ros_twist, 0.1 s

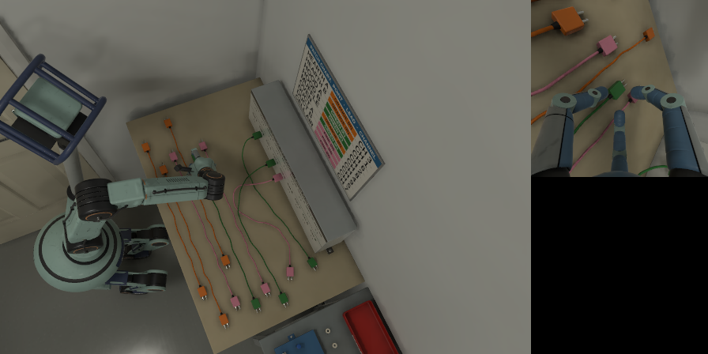R 381 258 48, -26 65 -71, 67 66 36, 39, tips 0 -27 146, 24 13 146, -24 14 147. Base. Camera 496 -347 1478, 9 35 -93, 100 -4 8

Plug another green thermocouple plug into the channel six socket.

twist: {linear: {x: -0.018, y: 0.071, z: -0.023}, angular: {x: 0.00, y: 0.00, z: 0.00}}
gripper: {position: 0.039}
thumb: {thumb_x: 0.000, thumb_y: 0.000, thumb_z: 0.000}
index: {index_x: 0.000, index_y: 0.000, index_z: 0.000}
middle: {middle_x: 0.000, middle_y: 0.000, middle_z: 0.000}
cmd_vel: {linear: {x: 0.000, y: 0.000}, angular: {z: 0.00}}
